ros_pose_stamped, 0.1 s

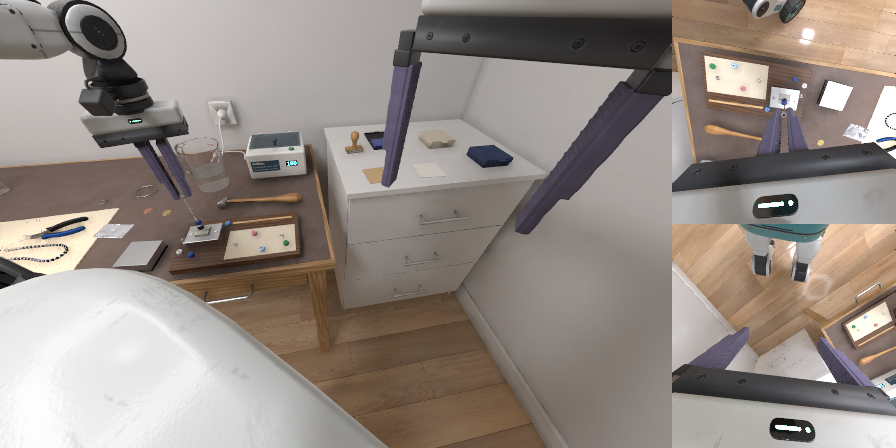R 369 51 309, 0 0 -100, 0 100 0, 128. L 283 540 169, 0 0 -100, -87 50 0, 11. Camera 138 46 450, 60 40 -69, 55 -83 0
right_pose: {position: {x: 0.3687, y: 0.0510, z: 0.3088}, orientation: {x: 0.001, y: 1.000, z: 0.001, w: 0.000}}
right_gripper: {position: 0.1280}
left_pose: {position: {x: 0.2825, y: 0.5403, z: 0.1693}, orientation: {x: 0.502, y: -0.865, z: -0.001, w: 0.001}}
left_gripper: {position: 0.0112}

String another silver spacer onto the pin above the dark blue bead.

right_pose: {position: {x: 0.3687, y: 0.0512, z: 0.3088}, orientation: {x: 0.000, y: 1.000, z: 0.001, w: 0.000}}
left_pose: {position: {x: 0.2826, y: 0.5403, z: 0.1643}, orientation: {x: 0.502, y: -0.865, z: -0.001, w: 0.001}}
left_gripper: {position: 0.0069}
